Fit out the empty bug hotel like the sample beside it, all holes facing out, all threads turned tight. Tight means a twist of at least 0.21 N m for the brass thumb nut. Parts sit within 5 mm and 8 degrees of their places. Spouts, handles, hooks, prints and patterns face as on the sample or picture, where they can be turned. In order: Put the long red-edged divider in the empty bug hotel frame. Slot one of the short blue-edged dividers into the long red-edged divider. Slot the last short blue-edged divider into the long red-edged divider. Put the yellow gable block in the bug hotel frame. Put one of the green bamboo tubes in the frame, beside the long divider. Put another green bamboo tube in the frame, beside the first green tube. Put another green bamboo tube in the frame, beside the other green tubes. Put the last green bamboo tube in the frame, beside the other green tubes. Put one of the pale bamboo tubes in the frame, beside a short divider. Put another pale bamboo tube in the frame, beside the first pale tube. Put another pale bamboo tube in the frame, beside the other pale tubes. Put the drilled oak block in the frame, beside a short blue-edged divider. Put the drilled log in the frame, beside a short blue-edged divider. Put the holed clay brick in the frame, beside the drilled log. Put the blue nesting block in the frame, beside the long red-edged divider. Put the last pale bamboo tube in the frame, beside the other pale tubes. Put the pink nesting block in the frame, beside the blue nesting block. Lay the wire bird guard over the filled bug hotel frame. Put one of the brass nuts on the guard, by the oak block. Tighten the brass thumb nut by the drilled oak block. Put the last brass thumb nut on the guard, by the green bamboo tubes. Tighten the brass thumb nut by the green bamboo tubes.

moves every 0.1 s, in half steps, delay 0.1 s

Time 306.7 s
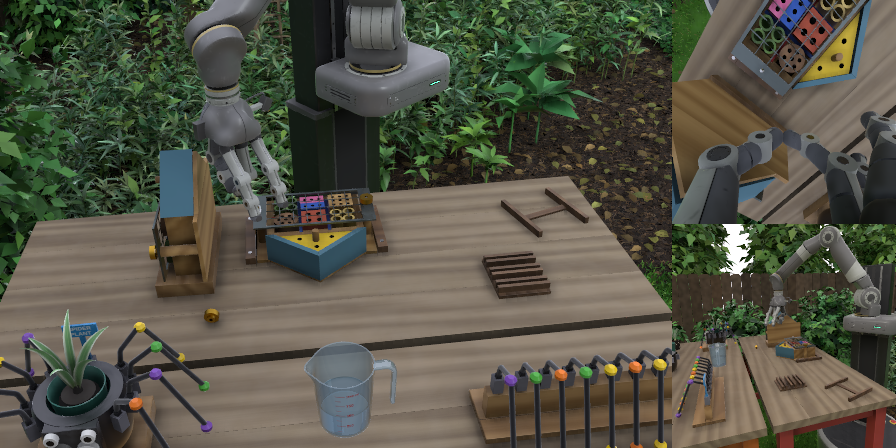C534 R446670538500600500577500436002t500486675i530617663m500511677r470617663e500548602

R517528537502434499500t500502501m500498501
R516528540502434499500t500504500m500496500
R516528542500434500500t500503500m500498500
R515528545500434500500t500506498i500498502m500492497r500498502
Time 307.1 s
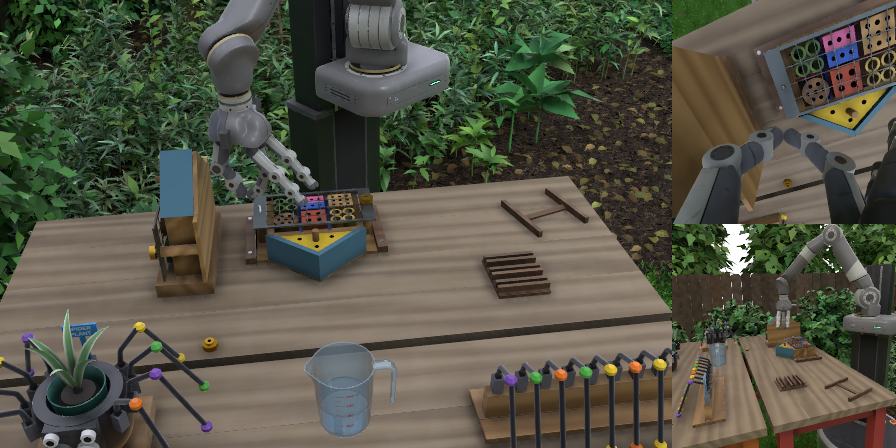C534 R450677547500600501599500483000t500488676i530624657m500510678r470624657e498545607

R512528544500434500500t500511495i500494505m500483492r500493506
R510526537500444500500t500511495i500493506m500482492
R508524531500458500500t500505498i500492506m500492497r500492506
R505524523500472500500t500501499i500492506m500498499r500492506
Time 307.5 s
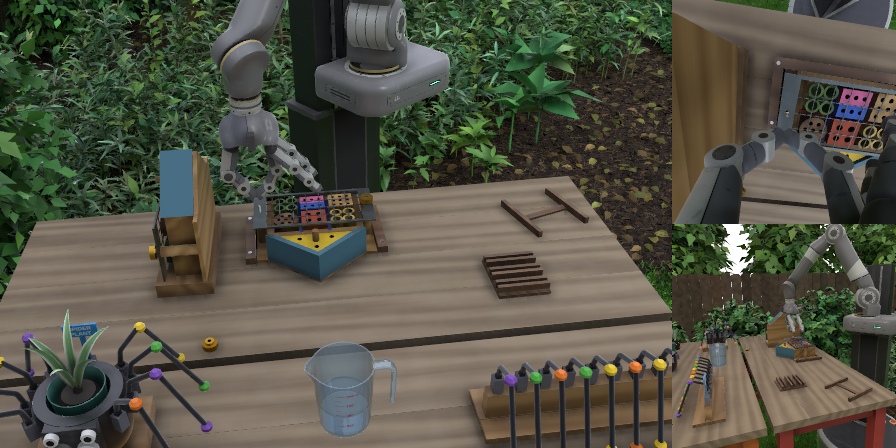C534 R452683556500600500597500526000t500489675i530617663m500508678r470617663e496544611

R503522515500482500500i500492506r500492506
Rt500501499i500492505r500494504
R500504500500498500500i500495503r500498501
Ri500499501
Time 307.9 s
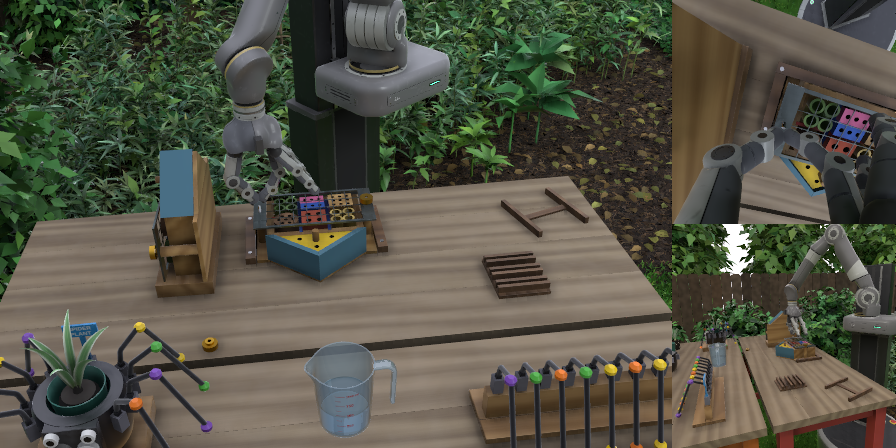C534 R453686558499600500594501534000t500488675i530607670m500508678r470609669e495544610

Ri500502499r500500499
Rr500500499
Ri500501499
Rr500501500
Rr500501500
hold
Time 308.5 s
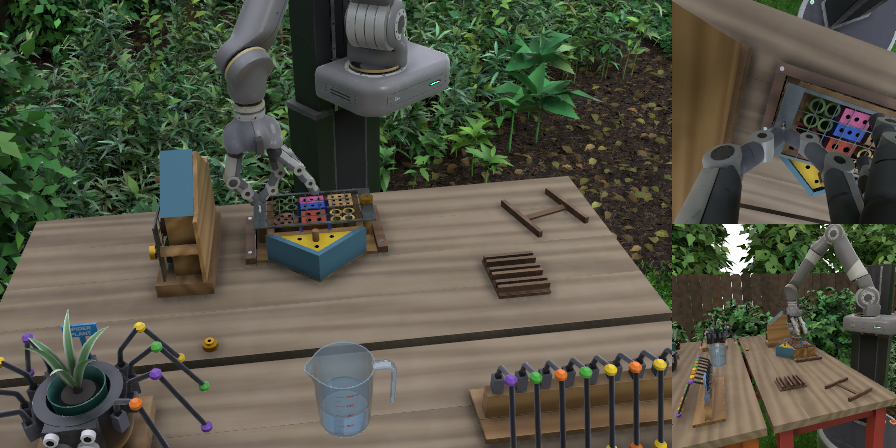C534 R453686557499600500594500534000t500488675i530610668m500508678r470610668e495544610

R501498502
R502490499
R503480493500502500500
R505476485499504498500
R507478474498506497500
